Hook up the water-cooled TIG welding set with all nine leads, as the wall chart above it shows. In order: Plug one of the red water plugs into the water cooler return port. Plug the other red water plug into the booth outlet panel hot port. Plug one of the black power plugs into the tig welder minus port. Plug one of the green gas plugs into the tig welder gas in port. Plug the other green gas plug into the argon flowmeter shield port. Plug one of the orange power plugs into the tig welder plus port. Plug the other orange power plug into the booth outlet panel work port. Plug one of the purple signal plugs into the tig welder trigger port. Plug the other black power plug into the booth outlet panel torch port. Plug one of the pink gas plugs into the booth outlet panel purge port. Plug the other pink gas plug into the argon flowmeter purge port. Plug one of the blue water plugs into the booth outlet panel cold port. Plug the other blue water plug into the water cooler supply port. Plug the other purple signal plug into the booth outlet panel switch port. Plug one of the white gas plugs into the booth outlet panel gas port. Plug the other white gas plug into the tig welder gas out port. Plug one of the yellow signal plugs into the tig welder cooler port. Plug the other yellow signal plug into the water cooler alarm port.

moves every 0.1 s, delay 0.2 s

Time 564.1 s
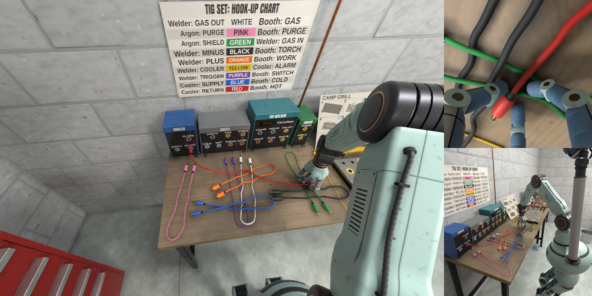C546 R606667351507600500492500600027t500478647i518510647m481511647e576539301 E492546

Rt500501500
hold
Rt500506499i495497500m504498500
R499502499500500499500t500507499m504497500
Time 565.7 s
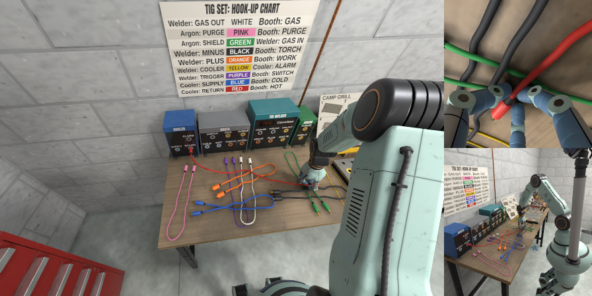C546 R605667350517599501492500600013t500482647i505504647m483509647e573537300 E492546

Rt500510495i489493492m512493494
Rt500520489i478486481m524487485
Rt500529483i470482469m532482476
Rt500526485i471482472m523486482
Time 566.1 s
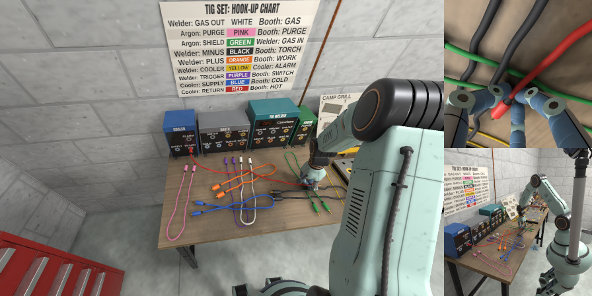C546 R605667350517599501492500600003t500484646i502503646m491505643e573537301 E492546

R500494500t500523487i474484476m520488485
R500486500t500518490i478486482m513492491
R500483500
R500486500
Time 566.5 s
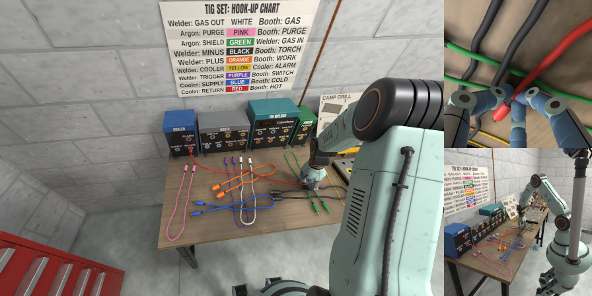C546 R605665349517599501492500600001t500485646i503503646m494504642e573536299 E492546

R500491500
R500496500500500499500
hold
hold
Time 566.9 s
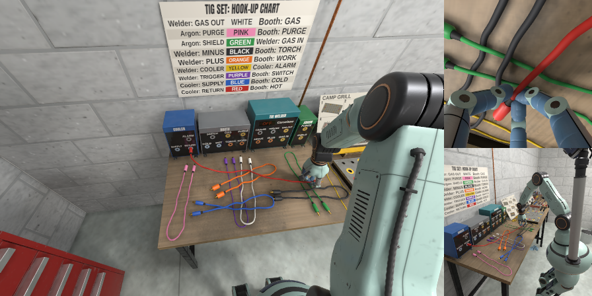C546 R605661349518598501492500600001t500485646i503503646m494505642e572534297 E492546

R496487501500496500500
R492472502500493500500
R487459503500491500500
R483452504500489500500
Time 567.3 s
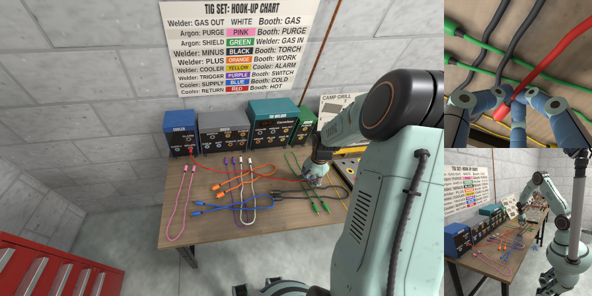C546 R603655350518598503487500599001t500485646i503503646m494505642e570530293 E492546

R480448503500488500500t500520490i477485480m515491490
R476450501500488501500t500522488i474484477m517489487
R472453498499488501500t500524486i471482473m520488484
R470456496499487500500t500525485i470481471m521487483
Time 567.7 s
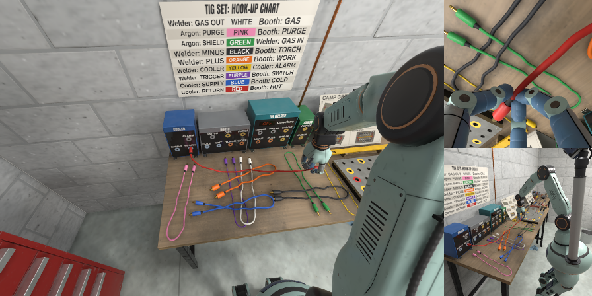C546 R595633351517598506471499596001t500485646i502503646m494505642e563521281 E492546

R471464494500485500500
R473472493500482500500
R472476493500480501500
R470477491499481501500
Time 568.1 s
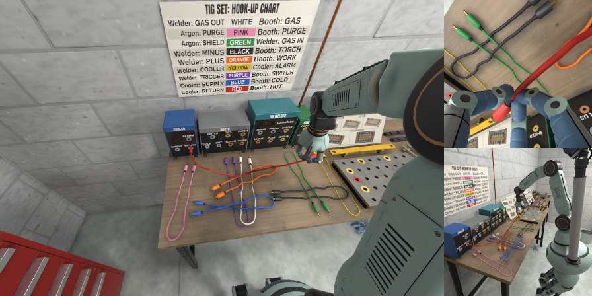C546 R581616348516598510446500584001t500486646i502503646m494505642e557514268 E492546

R466478489500481500500
R463479487500481500500t500525484
R462479486500481501500
R462480487500481501500
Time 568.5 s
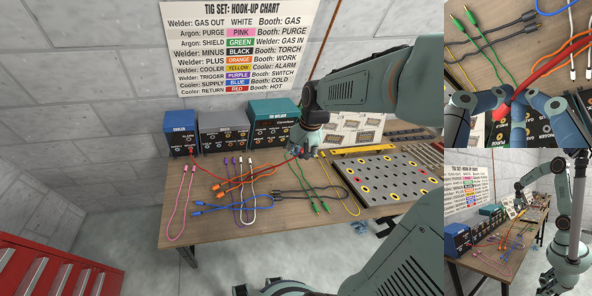C546 R567608344513598514427500568001t500486646i502503646m494505642e553511257 E492546

R462482487499480500500
R462484488499480500500
R463486488500481501500
R463487489500481501500
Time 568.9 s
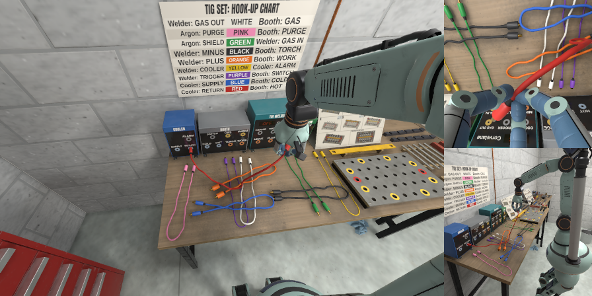C546 R551600339509598517410500544001t500486646i502503646m494505642e553509247 E492546

R458488488499483501500
R451489487499485501500
R448492487500485501500
R446496488500484501500
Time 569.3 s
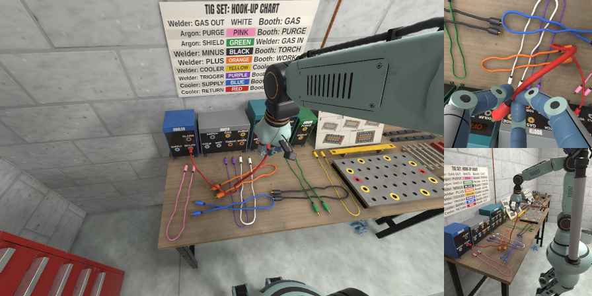C546 R530594333504598519401500517001t500486646i502503646m494505642e554509243 E492546

R447502493500483501500
R449509499500483501500
R457520510499486501500
R468530520499491501500
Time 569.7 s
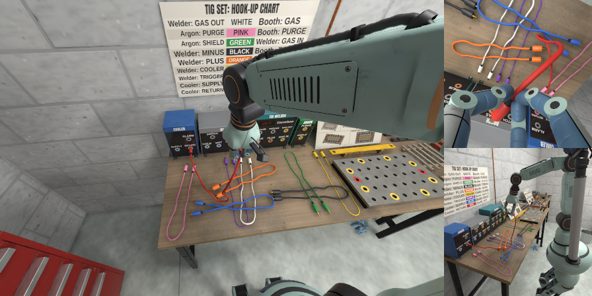C546 R507596331499598519400501493001t500486646i502502646m493505642e553509247 E492546

R482537530500496501500
R494541536
R501542538
R504543538
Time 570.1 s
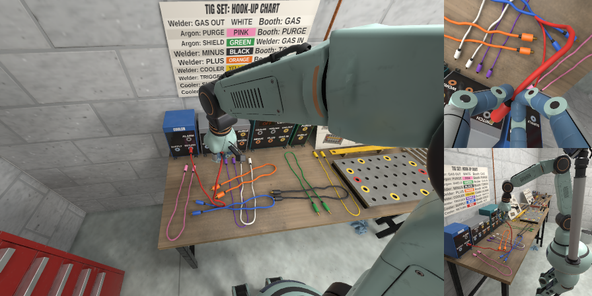C546 R501609342498598518401500487001t500486646i502502646m493504642e543513263 E492546

R504544537
R503545536
R501546535
R500547534
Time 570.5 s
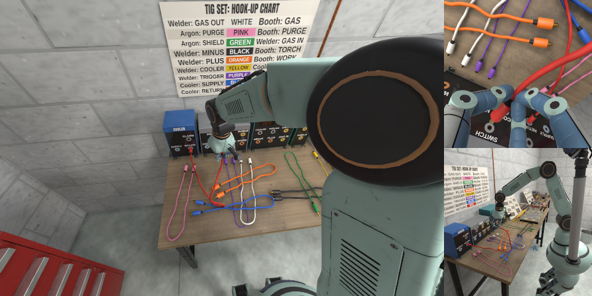C546 R502628357497598518401500487001t500486646i502502646m493504642e536521280 E492546

R500547534
R499545534
R498536532
R499525528
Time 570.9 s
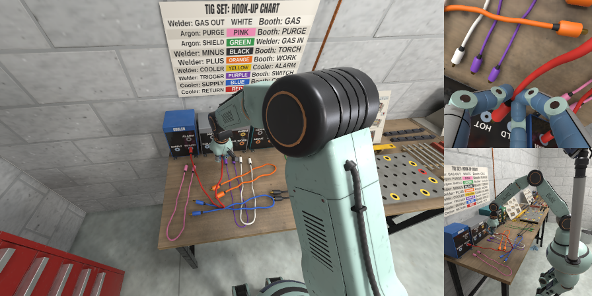C546 R501647372498598518401500487001t500486646i502502646m493504642e531535296 E492546

R500515521
R500508515
R500503508t500523486i473483475m519488485
R500501503t500518490i478486482m514491491
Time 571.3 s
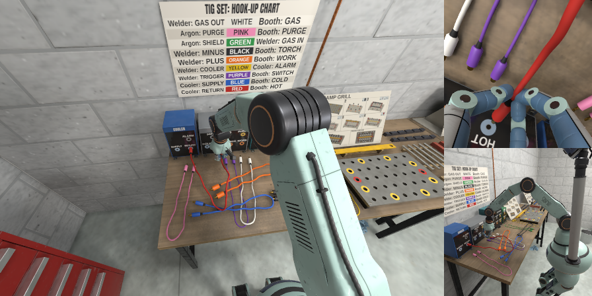C546 R500654381497598518401500487001t500486646i502502646m493504642e529543304 E492546

hold
hold
hold
hold
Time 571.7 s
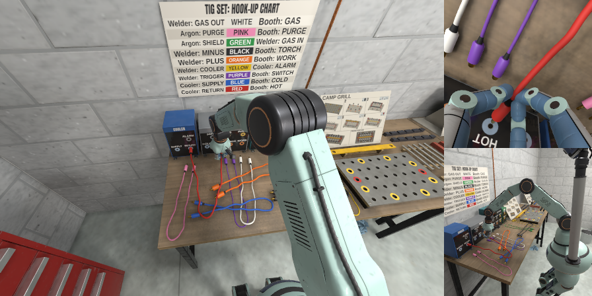C546 R500654382497598519401500487001t500485646i502502646m493504642e529544304 E492546

hold
hold
hold
hold
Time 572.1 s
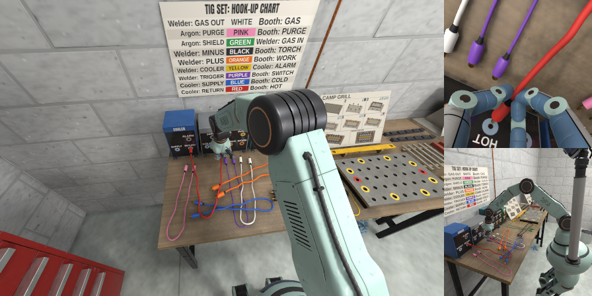C546 R500654382497598519401500487001t500485646i502502646m493504642e529544304 E492546

Rt500516492i481488485m511493493
Rt500519490i478486482m514491491
hold
hold
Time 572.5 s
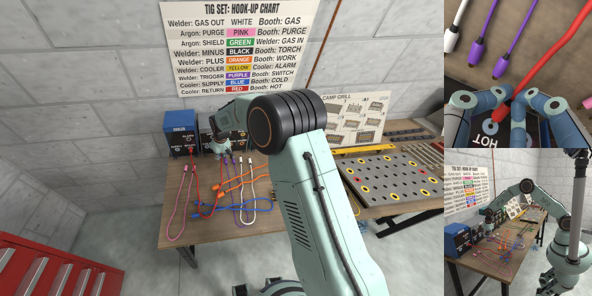C546 R500654382497598519401500487001t500485646i502502646m493504642e529544304 E492546

Ri478486481m515491490
hold
hold
hold
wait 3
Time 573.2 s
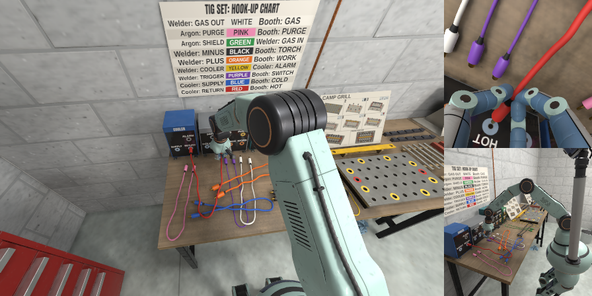C546 R500654382497598519401500487001t500485646i502502646m493504642e529544304 E492546

hold
hold
R499500502497498499500
R499499505494497499500
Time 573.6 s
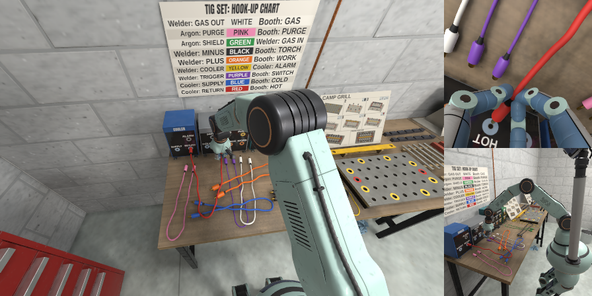C546 R500654382497598519401500487001t500485646i502502646m493504642e529544304 E492546

R499499504
R500499503499499500500
R500500503
R499500505
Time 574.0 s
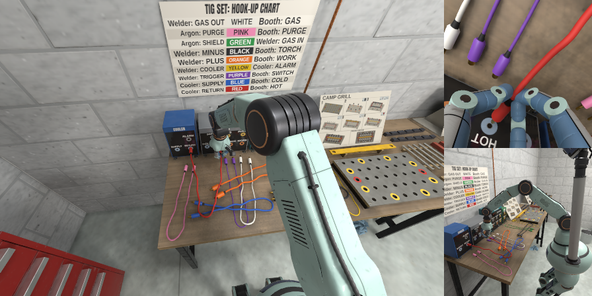C546 R500654383498599514401500484001t500485646i502502646m493504642e529547306 E492546

R499500507
R499501507
R499500507
R499500506
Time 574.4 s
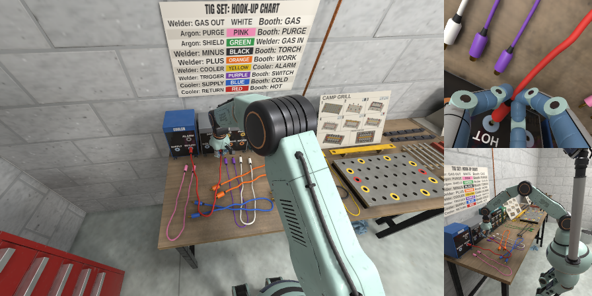C546 R499654386498599513401500484001t500485646i502502646m493504642e528549308 E492546

hold
Rt500520489i477485480m516490489
Rt500523487i474484476m519489486
Rt500525485i472482473m521487484
R500499502t500526484i470482471m522487482
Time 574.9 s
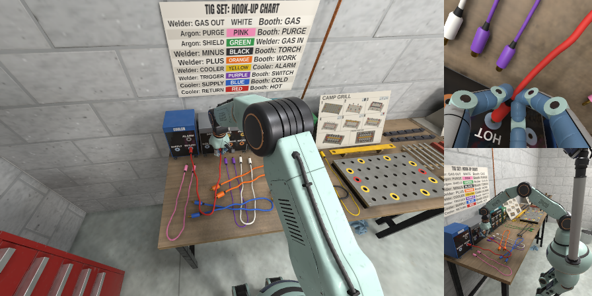C546 R499654387498599513401500484001t500486646i502502646m493505642e528550309 E492546

R499499505
R499500507
R499500510
R499500510
R498499511
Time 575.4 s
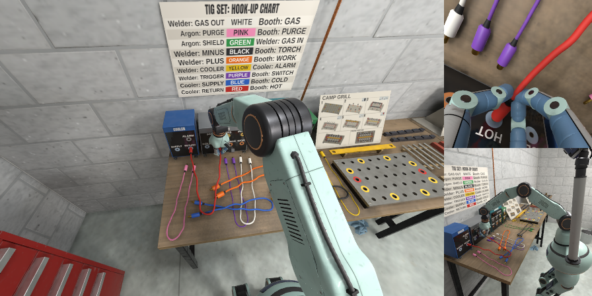C546 R499654389498599513401500484001t500486646i502503646m493505642e528551310 E492546

R498499512
R499500511
R499499508
R499499504
